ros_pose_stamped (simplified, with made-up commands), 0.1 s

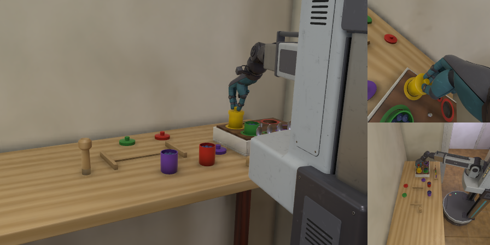R 723 -41 135, 1 0 -100, 98 19 1, 10, tips 16 34 122, 24 60 122, 7 59 123, -8 30 66, -17 31 59. Base. Camera -598 592 464, 92 -30 -26, -31 -95 2
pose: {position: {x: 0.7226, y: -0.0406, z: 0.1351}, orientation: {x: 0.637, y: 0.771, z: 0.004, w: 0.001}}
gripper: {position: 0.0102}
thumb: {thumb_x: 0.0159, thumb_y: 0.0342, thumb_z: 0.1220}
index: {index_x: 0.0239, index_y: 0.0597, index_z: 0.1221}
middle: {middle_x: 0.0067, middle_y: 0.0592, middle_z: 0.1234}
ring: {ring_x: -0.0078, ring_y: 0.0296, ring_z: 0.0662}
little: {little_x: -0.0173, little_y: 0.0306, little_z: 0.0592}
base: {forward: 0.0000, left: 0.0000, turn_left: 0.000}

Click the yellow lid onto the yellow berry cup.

pose: {position: {x: 0.7199, y: -0.0395, z: 0.1192}, orientation: {x: 0.637, y: 0.771, z: 0.004, w: 0.001}}
gripper: {position: 0.0000}
thumb: {thumb_x: 0.0163, thumb_y: 0.0424, thumb_z: 0.1195}
index: {index_x: 0.0227, index_y: 0.0561, index_z: 0.1213}
middle: {middle_x: 0.0063, middle_y: 0.0534, middle_z: 0.1209}
ring: {ring_x: -0.0080, ring_y: 0.0297, ring_z: 0.0647}
little: {little_x: -0.0163, little_y: 0.0307, little_z: 0.0605}
base: {forward: 0.0002, left: 0.0000, turn_left: 0.000}
